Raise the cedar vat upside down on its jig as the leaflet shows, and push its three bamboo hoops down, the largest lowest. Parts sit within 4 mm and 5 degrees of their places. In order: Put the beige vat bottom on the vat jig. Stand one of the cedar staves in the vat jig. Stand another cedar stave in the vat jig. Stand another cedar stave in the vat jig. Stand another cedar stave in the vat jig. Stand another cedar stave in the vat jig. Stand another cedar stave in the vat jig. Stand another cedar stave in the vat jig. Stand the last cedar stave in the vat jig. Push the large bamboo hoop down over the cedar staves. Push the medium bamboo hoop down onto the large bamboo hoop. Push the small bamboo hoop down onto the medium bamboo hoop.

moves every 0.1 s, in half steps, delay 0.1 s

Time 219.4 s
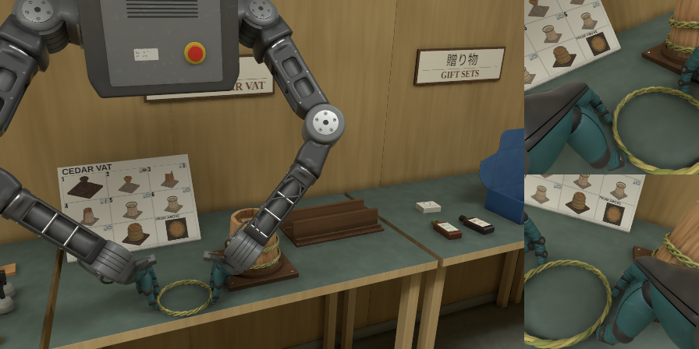C520 R466671491470595494484501599032t514514624i514580625m507544574r490540566e536561505 L427671487530595505517500401032t514486624i515421625m506456574r490460566e352561452

Lt502500500i500500501
hold
Rt503500500i502499500 Lt503500500
hold
R492500499i502498500 L503496500t503499500i501501500
R490494500 L506490501
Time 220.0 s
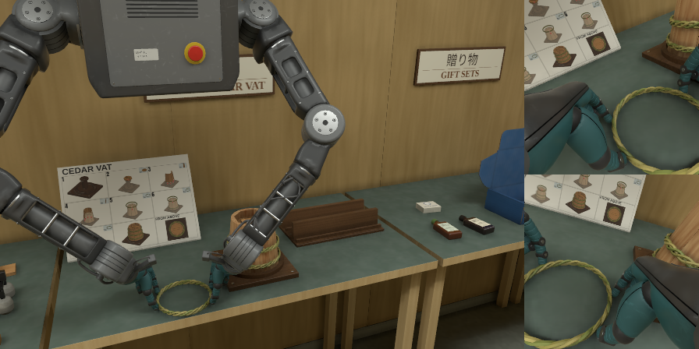C520 R466671491470595494484501599032t514514624i515580625m507544574r490540566e536562505 L427671487530595505517500401033t513487624i514420626m506456574r490460566e352561452

R491478502501498502500t503500500 L507474502t504499500
R494456502i502498500 L510456503t504498500
R499434506501494502500 L514434502499496498500t505498500
R503414510500492500500t504500500i502498500 L517414502500492500500
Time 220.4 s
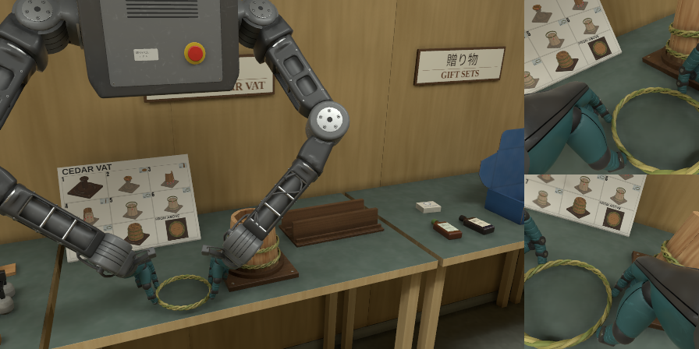C520 R466662493470595494481500598032t514514624i515580625m507544574r490540566e541558505 L427661487530595505518500402033t514486624i514420626m506456574r490460566e349558449

R509400518500490500500 L523400507502490499500i502501499
R516394523501488502500 L530396512502488499500t505498500e489468476
R520396530501488502500 L535396519502488499500
R528398536500488503500 L542398525502488499500i502502500
